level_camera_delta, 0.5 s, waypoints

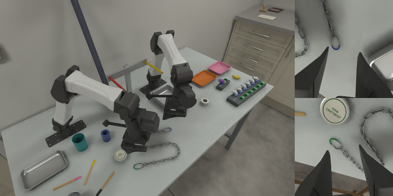R -88 648 397, 10 99 -6, 24 4 97, 54. L 73 646 576, -9 100 -2, 18 4 98, 54. Camera 743, -1 68 73, 100 2 0

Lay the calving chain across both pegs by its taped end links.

R533539460497451499500 L517543472504451509500
